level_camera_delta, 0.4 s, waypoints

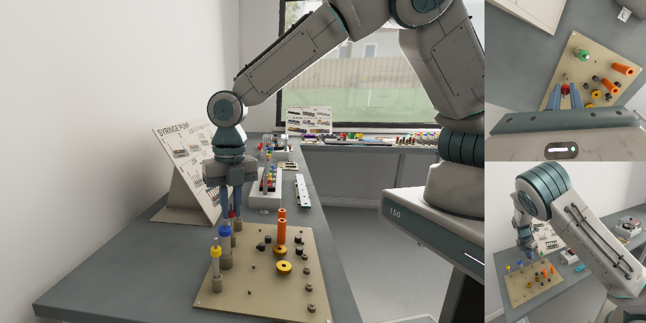R -26 244 470, 1 100 0, 94 -1 35, 16. Camera 338, 0 26 96, 100 1 0

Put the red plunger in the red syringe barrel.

R506412514499494500484
